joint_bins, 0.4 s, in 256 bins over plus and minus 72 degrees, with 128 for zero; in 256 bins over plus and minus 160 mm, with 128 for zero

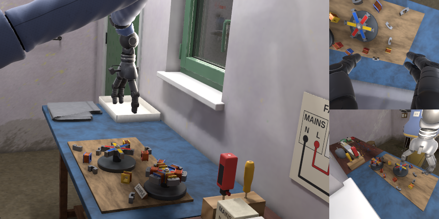R joints 117 -3 -112 94 -65 25 88, 681 224 227, 0 -1 -100, -17 99 0, 122, tips 0 -75 177, 15 70 178, -15 70 178. Torso joints 642. Base. Camera 142 -1367 690, 40 88 -27, 92 -39 8

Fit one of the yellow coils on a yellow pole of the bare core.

122 122 124 123 132 124 121 158 128 136 128 128 116 128 128 116 128 129 128 128 128
